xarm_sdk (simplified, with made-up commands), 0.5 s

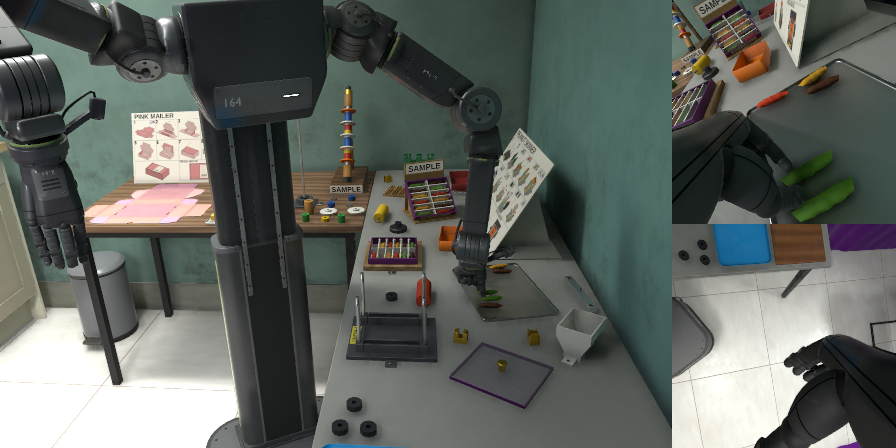R 421 -359 445, -70 -12 -71, 70 13 -71, 81, tips 13 -10 103, 18 89 104, 3 90 105, -11 90 102, -24 88 86. L 181 478 19, 7 25 -97, 96 -26 0, 8, tips 12 -24 105, 13 -55 106, 6 -36 62, -9 -34 55, -18 -33 50. Base. Camera 1219 -265 716, -87 32 -37, 36 93 -6
right.set_servo_cartesian([420.6, -359.1, 445.1, -135.1, -0.1, 100.1])
right.set_gripper_position(850)
right.move_thumb(12.5, -10.4, 103.3)
right.move_index(17.8, 89.0, 104.3)
right.move_middle(3.3, 89.6, 105.3)
right.move_ring(-10.5, 89.9, 102.2)
right.move_little(-23.7, 87.9, 85.8)
left.set_servo_cartesian([180.9, 478.3, 19.4, 179.9, -14.8, 74.7])
left.set_gripper_position(89)
left.move_thumb(12.3, -24.5, 104.7)
left.move_index(12.8, -54.6, 105.6)
left.move_middle(5.6, -36.5, 62.2)
left.move_ring(-8.6, -33.9, 55.4)
left.move_little(-18.2, -33.0, 49.9)
base.move(0.0, 0.0, 0.0)

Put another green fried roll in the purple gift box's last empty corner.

right.set_servo_cartesian([420.5, -359.0, 445.1, -135.1, -0.1, 100.1])
left.set_servo_cartesian([180.9, 478.3, 19.5, 179.9, -14.8, 74.6])
left.set_gripper_position(5)
left.move_thumb(13.4, -31.8, 103.9)
left.move_index(13.8, -45.6, 105.8)
left.move_middle(5.6, -36.3, 62.2)
left.move_ring(-8.7, -34.0, 54.9)
left.move_little(-18.0, -33.0, 50.0)
